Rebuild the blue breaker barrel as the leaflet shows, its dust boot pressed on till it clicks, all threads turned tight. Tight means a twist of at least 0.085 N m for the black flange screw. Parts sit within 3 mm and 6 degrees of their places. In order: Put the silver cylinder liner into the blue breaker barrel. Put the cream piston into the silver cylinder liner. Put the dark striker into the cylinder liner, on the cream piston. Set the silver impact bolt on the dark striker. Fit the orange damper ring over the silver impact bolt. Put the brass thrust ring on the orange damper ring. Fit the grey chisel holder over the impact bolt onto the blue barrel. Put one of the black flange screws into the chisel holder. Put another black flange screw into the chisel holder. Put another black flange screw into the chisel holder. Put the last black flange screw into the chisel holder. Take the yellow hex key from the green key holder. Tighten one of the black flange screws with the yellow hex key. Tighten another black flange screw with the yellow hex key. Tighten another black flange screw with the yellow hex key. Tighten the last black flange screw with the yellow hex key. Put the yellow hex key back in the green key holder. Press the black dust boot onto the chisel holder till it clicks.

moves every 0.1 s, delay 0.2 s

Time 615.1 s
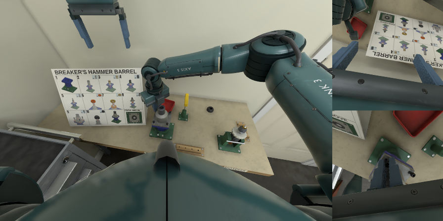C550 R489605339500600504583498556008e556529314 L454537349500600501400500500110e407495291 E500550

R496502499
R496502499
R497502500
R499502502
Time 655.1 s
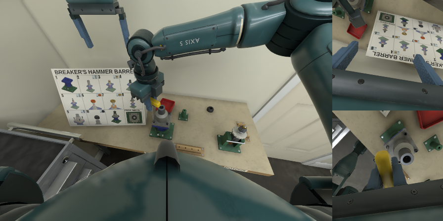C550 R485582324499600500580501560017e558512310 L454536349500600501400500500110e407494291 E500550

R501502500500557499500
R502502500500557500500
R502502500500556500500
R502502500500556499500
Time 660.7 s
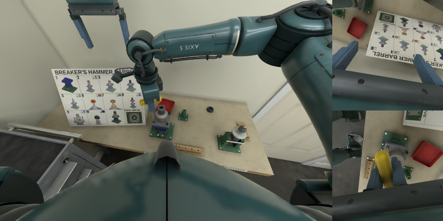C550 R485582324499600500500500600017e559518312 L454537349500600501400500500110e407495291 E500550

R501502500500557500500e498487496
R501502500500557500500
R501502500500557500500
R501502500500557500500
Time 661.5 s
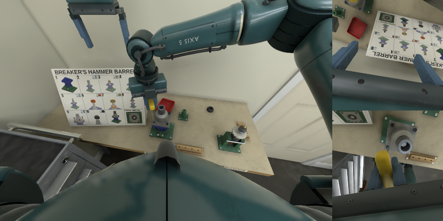C550 R485582324500600500600500504017e557510309 L454536349500600501400500500110e407495291 E500550

R501502500500557499500e493486494
R501502500500557500500
R501502500500557500500
R501501500500553499500
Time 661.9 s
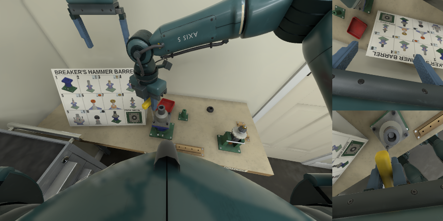C550 R486582324500600500564500423017e555505307 L454537349500600501400500500110e407495291 E500550

R501498500500534499500
R501494500501510499500
R501493500500480499500
R500496500500457499500
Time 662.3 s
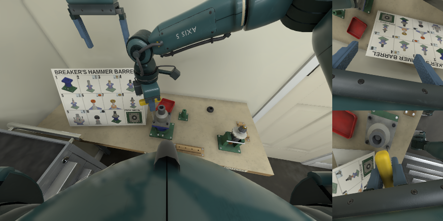C550 R486581323500600500530500405017e553501305 L454537349500600501400500500110e407495291 E500550

R499500501500446500500
R499500501500444500500
R500500500500444500500
R499500500500444500500
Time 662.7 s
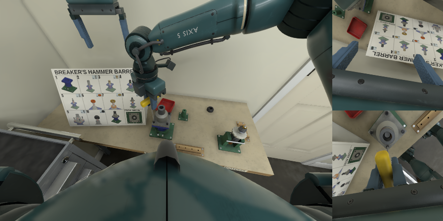C550 R486580324501600500584500446017e555505307 L454537349500600501400500500110e407495291 E500550

R499500500500444499500
R499500500500444499500
R500500500499444500500
R500500499499444500500
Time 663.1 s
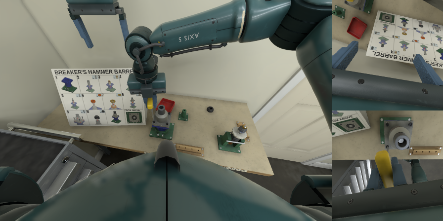C550 R485580324500600501597499524017e557511310 L454537349500600501400500500110e407495291 E500550

R499500499500444500500e502507502
R499500499500443499500
R499500500500444499500
R500500500500444500500
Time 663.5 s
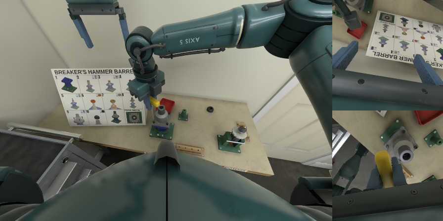C550 R485580323500600500549500587017e558514311 L454536349500600501400500500110e407494291 E500550

R500500500500444500500
R500500499500443500500
R500500499499443499500
R500500499500443499500
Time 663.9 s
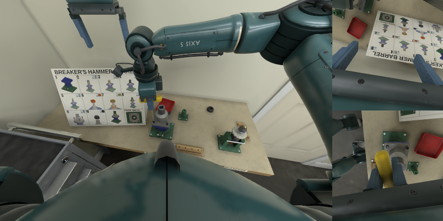C550 R485580323499600500460499592017e559519312 L454536349500600501400500500110e407494291 E500550

R500500500500444500500
R500500500500444500500
R500500500500444499500
R501500499500443499500
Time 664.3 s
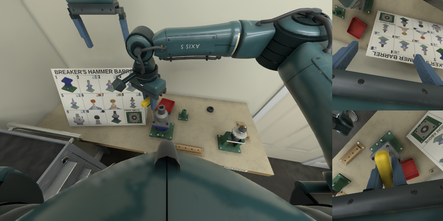C550 R485580323499600500410499544017e560523313 L454536349500600501400500500110e407494291 E500550

R501500499500443499500e499504501
R500500500500444499500
R500500500499444499500
R500500500499447500500
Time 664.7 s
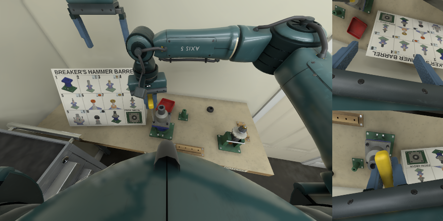C550 R486580323500600500411500455017e560525313 L454537349500600501400500500110e407495291 E500550

R500500501500466500500
hold
R500500500500498500500
hold
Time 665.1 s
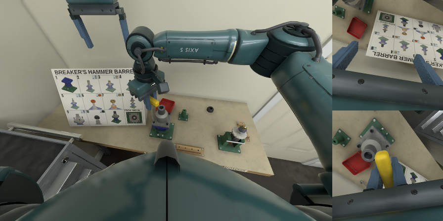C550 R486580323500600500435500424017e559527313 L454537349500600501400500500110e407495291 E500550

hold
R501504500500500500500
R501508499500503500500
R500507499500522500500
R500502499500543500500
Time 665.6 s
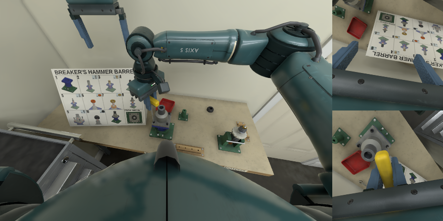C550 R486582323500600499435500424017e560527314 L454537349500600501400500500110e407495291 E500550

R500502500500555500500e499493499
R500502500500557500500
R500502500500556500500
R500502500500557500500
